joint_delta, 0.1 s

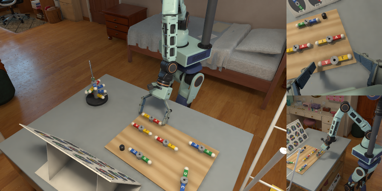R joints -37 44 7 123 48 -21 152, 444 307 870, 47 15 -87, 32 -95 1, 138. Torso joints 433. Base. Camera 892 942 1641, -42 -66 -63, -84 55 -2

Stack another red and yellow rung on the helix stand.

R506513504490492496503500 B500500500
